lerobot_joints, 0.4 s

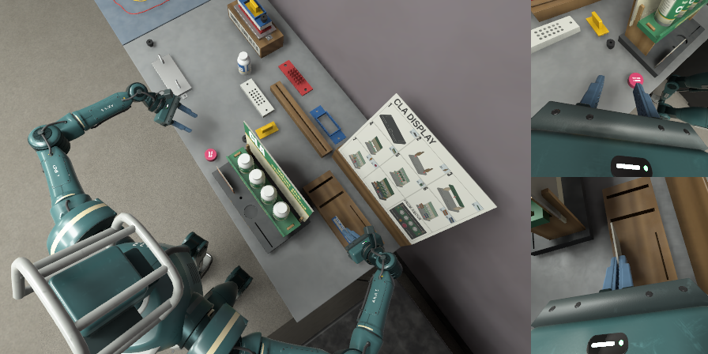R joints 75 68 -94 74 -49 58 -81, 514 -367 912, 23 60 -77, 94 -35 0, 2. L joints 71 71 -84 83 -45 57 -79, 507 326 959, 26 -71 -65, -94 -34 0, 52. Torso joints 428. Base. Camera 259 -211 2005, 22 17 -96, 59 -81 -1
{"right_j1.pos": 74.9, "right_j2.pos": 67.5, "right_j3.pos": -93.5, "right_j4.pos": 74.4, "right_j5.pos": -49.0, "right_j6.pos": 58.2, "right_j7.pos": -80.9, "right_grip.pos": 2, "left_j1.pos": 70.6, "left_j2.pos": 71.1, "left_j3.pos": -84.2, "left_j4.pos": 83.0, "left_j5.pos": -45.2, "left_j6.pos": 57.1, "left_j7.pos": -78.8, "left_grip.pos": 47, "t1.pos": 428.0, "forward.pos": 0.0, "left.pos": 0.0, "turn_left.pos": 0.0}

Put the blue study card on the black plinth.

{"right_j1.pos": 80.3, "right_j2.pos": 78.3, "right_j3.pos": -92.8, "right_j4.pos": 93.4, "right_j5.pos": -56.0, "right_j6.pos": 57.6, "right_j7.pos": -68.2, "right_grip.pos": 0, "left_j1.pos": 70.6, "left_j2.pos": 71.1, "left_j3.pos": -84.2, "left_j4.pos": 83.0, "left_j5.pos": -45.2, "left_j6.pos": 57.1, "left_j7.pos": -78.8, "left_grip.pos": 47, "t1.pos": 428.0, "forward.pos": 0.1, "left.pos": 0.0, "turn_left.pos": 0.0}
